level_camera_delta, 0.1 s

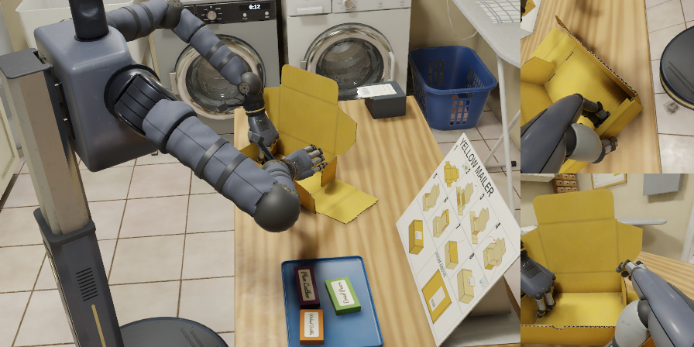R 13 976 1521, -23 69 68, 84 -21 49, 96, tips 15 -36 106, 21 130 107, 4 131 109, -13 131 105, -31 125 83. L -82 1055 1717, -20 94 28, -53 -34 77, 11, tips 16 -40 124, 24 -68 125, 6 -64 125, -10 -43 59, -22 -41 53. Base. Camera 1084, -4 55 84, 100 7 0

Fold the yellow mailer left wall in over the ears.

R504500502500497500500t500500500i500501501m500500500r500500500l500500501 L500499499500498500489t499497500i500501499m500501500r500501500l500500500 B500500500
